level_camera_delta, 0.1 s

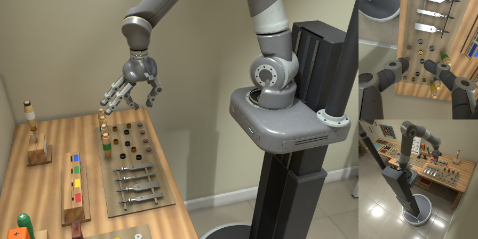R -125 584 1028, -1 100 5, -92 1 -40, 25, tips 0 -28 176, 30 125 157, 0 20 178, -30 125 157. Base. Camera 1721, 1 54 84, 100 -1 0

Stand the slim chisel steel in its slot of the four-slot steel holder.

R498513485500518501482t500507498i500498502m500492497r500498501 B500500500
